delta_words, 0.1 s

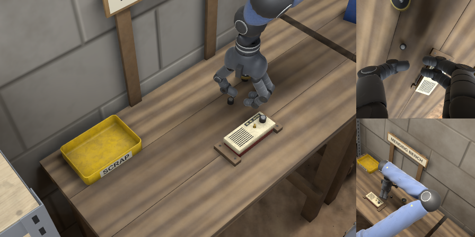R 149 902 833, 0 100 0, 88 0 -48, 26, tips 0 -25 159, 15 24 160, -15 23 160. Base. Camera 1820, -2 76 65, 100 3 0

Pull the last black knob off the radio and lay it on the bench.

R right 32 up 2 near 42 ccw 11 open 1t500500500i500500500m500500499 B500500500
